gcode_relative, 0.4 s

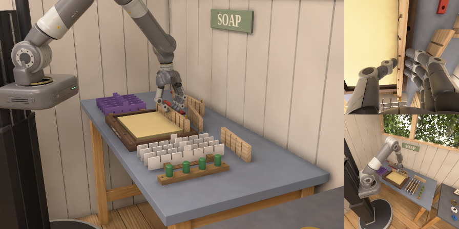R 527 302 94, 8 5 -100, 80 59 10, 18, tips 0 -23 176, 30 19 178, 0 19 178, -30 19 178. Base. Camera 886 -1234 575, -21 93 -31, 98 22 -2

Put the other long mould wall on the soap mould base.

G91 G1 X2.4 Y41.9 Z31.6 A0.0 B0.0 C0.0 S27.2
M100 (thumb) 0.0 -1.3 0.0
M100 (index) 0.0 2.0 -0.1
M100 (middle) 0.0 2.0 -0.1
M100 (ring) 0.0 1.9 0.0
